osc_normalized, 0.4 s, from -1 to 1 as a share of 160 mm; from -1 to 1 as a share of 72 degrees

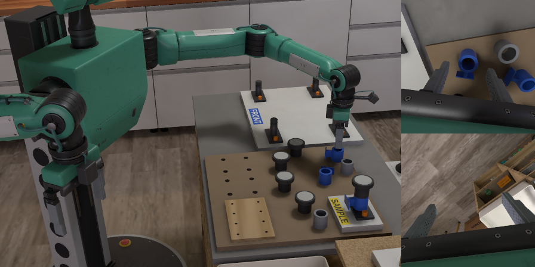R 424 -511 331, 0 0 -100, 0 100 0, 110. L 709 358 91, 0 -1 -100, 20 -98 0, 63. Base. Camera 1037 -1128 942, -42 77 -48, 89 46 -5

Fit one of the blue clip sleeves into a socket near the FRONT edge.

[0.000, 0.000, 0.000, 0.000, 0.000, 0.000, -1.00, -0.009, -0.008, -0.078, 0.000, 0.002, 0.008, -0.14, 0.000, 0.000, 0.000]
